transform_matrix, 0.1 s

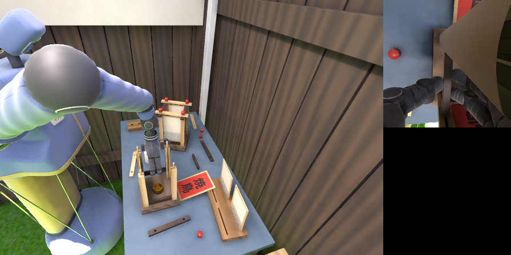R 595 -141 888, 5 -15 -99, 29 -95 15, 7, tips 0 -15 176, 15 14 178, -15 14 178. Base. Camera 735 -776 1626, 4 80 -60, 100 -1 5
matrix: 0.957 0.287 0.047 0.595 0.290 -0.946 -0.145 -0.141 0.003 0.153 -0.988 0.888; gripper: 0.007; thumb: 0.000 -0.015 0.176; index: 0.015 0.014 0.178; middle: -0.015 0.014 0.178
base: 0.000 0.000 0.000

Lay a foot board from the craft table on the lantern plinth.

matrix: 0.957 0.286 0.050 0.595 0.290 -0.946 -0.142 -0.142 0.007 0.150 -0.989 0.860; gripper: 0.000; thumb: 0.000 -0.006 0.172; index: 0.015 0.007 0.175; middle: -0.015 0.007 0.175
